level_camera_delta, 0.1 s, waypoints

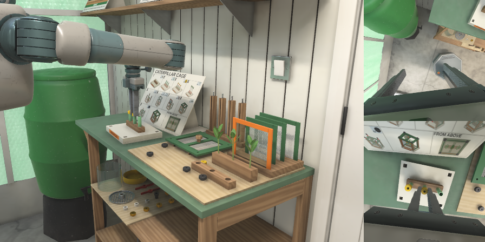R -217 354 1428, 0 100 0, 55 0 -83, 21. L -773 117 1492, 0 100 0, 86 0 -52, 128. Base. Camera 456, 0 26 96, 100 0 0

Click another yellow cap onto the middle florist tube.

R500507500500500499490 L501500500500500500500 B500500500
